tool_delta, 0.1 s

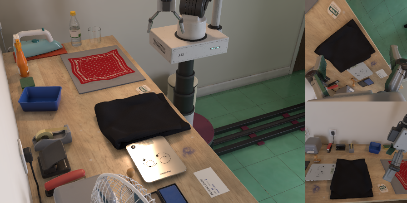R 64 602 1415, 1 100 -10, 100 -1 -3, 126. Camera 1825, 1 56 83, 100 -1 0

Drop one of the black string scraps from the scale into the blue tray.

R430496529494486561500
